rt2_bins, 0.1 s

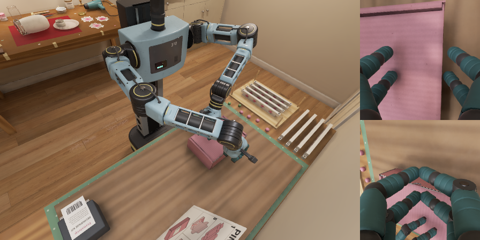R 648 -50 162, 11 47 -88, 3 -88 -47, 0, tips 19 -7 130, 19 6 130, -19 8 130, -19 -6 131. L 472 -38 96, 18 -42 -89, -98 2 -21, 66, tips 19 41 131, 19 -41 131, -19 -40 131, -19 41 131. Base. Camera 741 -486 782, -45 45 -77, 65 76 6

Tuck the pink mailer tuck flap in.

0 126 112 122 118 133 114 255 128 124 129 128 132 129 128 133 129 128 124 129 128 128 132 128 114 128 105 128 128 128 128 128 128 128 127 128 128 128 128 128 128 128
